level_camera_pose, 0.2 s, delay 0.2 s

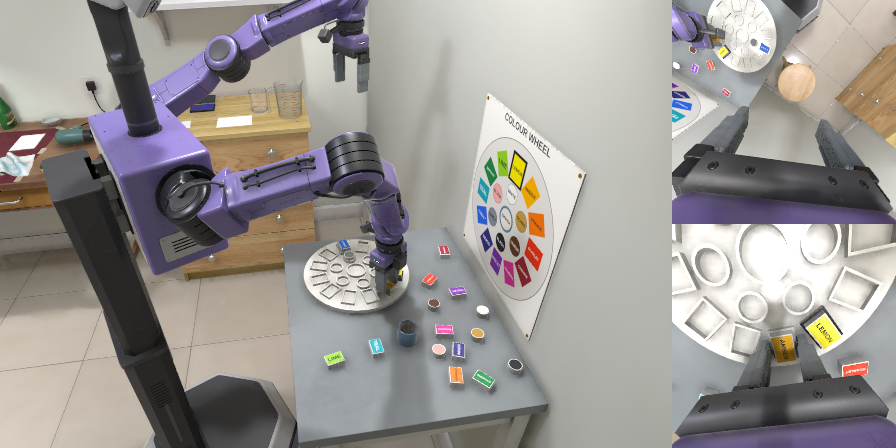R 112 828 872, 0 100 1, 67 0 74, 38. L 29 396 1187, 0 100 0, -55 0 84, 94. Base. Camera 864, -2 59 81, 100 3 0
R528707468500600501567500574038 L507599547500600500445500584094 B500500500

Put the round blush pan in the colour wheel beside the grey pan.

R528699467500600500566500575038
